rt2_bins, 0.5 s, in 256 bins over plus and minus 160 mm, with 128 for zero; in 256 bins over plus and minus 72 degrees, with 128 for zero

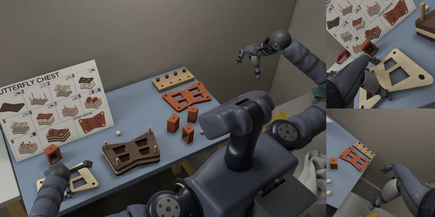R 421 -448 251, 0 0 -100, 100 -10 0, 96, tips 15 -13 123, 24 106 124, 7 106 125, -10 40 66, -22 39 59. L 512 366 14, 0 0 -100, -99 12 0, 96, tips 15 11 123, 24 -104 125, 6 -106 125, -10 -40 66, -21 -39 59. Base. Camera -297 500 1147, 57 -42 -71, -58 -81 1

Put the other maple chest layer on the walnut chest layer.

0 128 128 128 128 128 128 0 128 128 128 128 128 128 128 128 128 128 128 128 128 128 128 128 128 128 128 128 128 44 128 116 130 128 135 130 128 136 128 128 128 127 128 128 126 128 128 128
